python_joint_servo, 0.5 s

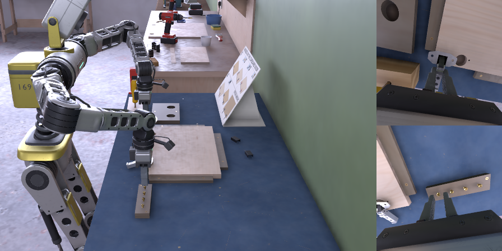R joints 101 74 -121 121 -98 71 -131, 346 -315 905, 0 0 -100, -2 -100 0, 22. L joints 101 51 -117 129 83 -71 75, 330 184 924, 0 0 -100, -3 -100 0, 15. Torso joints 445. Base. Camera 419 -1593 1647, 5 92 -40, 100 -5 1
right.servo_j([1.766, 1.289, -2.107, 2.117, -1.710, 1.248, -2.281])
right.gripper.move(0.022)
left.servo_j([1.761, 0.894, -2.047, 2.245, 1.455, -1.243, 1.316])
left.gripper.move(0.015)
torso.move(0.445)
base.move(0.000, 0.000, 0.000)

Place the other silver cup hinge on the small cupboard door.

left.servo_j([1.725, 0.796, -2.025, 2.224, 1.444, -1.236, 1.400])
left.gripper.move(0.000)
